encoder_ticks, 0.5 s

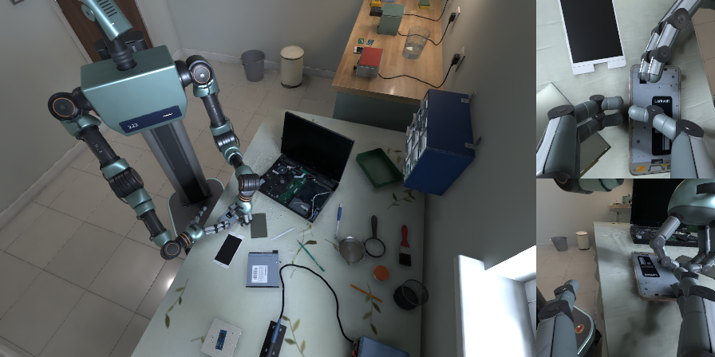R joints 35 -11 25 61 -96 -39, 426 83 766, -43 87 -23, 88 47 12, 126, tips 0 -75 146, 12 74 147, -12 74 147. L joints 11 3 93 24 -99 32, 490 174 761, 7 -35 -93, -89 -45 10, 6, tips 0 12 130, 12 -11 130, -12 -11 130. Torso joints 692. Camera 1062 112 1804, -56 21 -80, 42 91 -5
2443,1923,2333,2737,953,1603,126,0,-75,146,12,74,147,-12,74,147,2173,2086,3103,2325,926,2411,6,0,12,130,12,-11,130,-12,-11,130,692

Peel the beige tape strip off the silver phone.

2474,1924,2263,2725,973,1623,126,0,-75,146,12,74,147,-12,75,146,2181,2089,3119,2330,903,2422,6,0,12,129,12,-11,131,-12,-11,131,691
